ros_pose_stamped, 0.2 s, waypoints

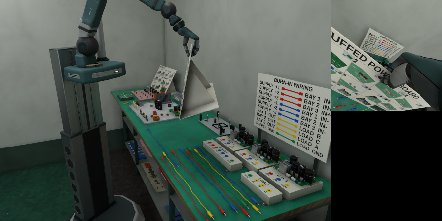R 547 270 1379, -3 -1 -100, 89 45 -3, 0, tips 16 38 124, 23 49 125, 5 52 124. Base. Camera 1253 -805 1527, -60 73 -33, 78 63 -3
pose: {position: {x: 0.5470, y: 0.2697, z: 1.3794}, orientation: {x: -0.525, y: -0.851, z: 0.011, w: 0.012}}
gripper: {position: 0.0000}
thumb: {thumb_x: 0.0155, thumb_y: 0.0377, thumb_z: 0.1239}
index: {index_x: 0.0227, index_y: 0.0488, index_z: 0.1250}
middle: {middle_x: 0.0047, middle_y: 0.0517, middle_z: 0.1242}
base: {forward: 0.0000, left: 0.0000, turn_left: 0.000}

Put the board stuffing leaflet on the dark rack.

pose: {position: {x: 0.5691, y: 0.2250, z: 1.3913}, orientation: {x: -0.562, y: -0.827, z: 0.011, w: 0.013}}
gripper: {position: 0.0004}
thumb: {thumb_x: 0.0200, thumb_y: 0.0627, thumb_z: 0.1129}
index: {index_x: 0.0187, index_y: 0.0330, index_z: 0.1171}
middle: {middle_x: 0.0043, middle_y: 0.0434, middle_z: 0.1193}
